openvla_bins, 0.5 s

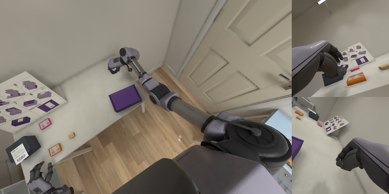R -246 -189 744, -34 33 88, -93 -1 -35, 0, tips 15 41 124, 21 51 125, 5 49 125, -12 41 60, -27 39 54. L -618 417 599, -38 -63 68, 35 58 74, 29, tips 15 -25 124, 22 -69 126, 5 -69 125, -11 -40 66, -27 -37 60. Base. Camera 1583, 0 -32 -95

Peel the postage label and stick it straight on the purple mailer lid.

128 128 128 128 128 128 2 128 128 128 128 128 128 128 128 128 128 128 128 128 128 128 128 128 128 128 128 128 78 128 128 128 128 128 128 128 128 128 128 128 128 128 128 128 134 193 119
